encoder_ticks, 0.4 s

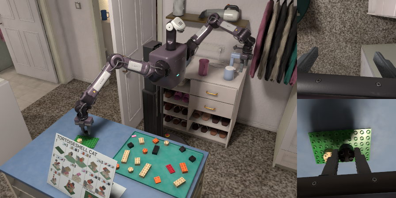R joints 46 138 -126 76 -26 45 111, -188 -685 918, 1 0 -100, 92 38 1, 30. L joints -30 147 32 89 -78 47 125, 491 322 1138, 0 0 -100, 0 100 0, 110. Torso joints 708. Base. Camera 883 -1458 2036, -48 67 -57, 82 57 -3
2574,3615,613,2910,1752,2555,3316,30,1710,3725,2413,3060,1165,2586,3475,110,708,0,0,2048

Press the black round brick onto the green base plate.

2663,3568,514,2780,1765,2593,3289,0,1709,3725,2412,3059,1166,2585,3474,110,708,0,0,2048
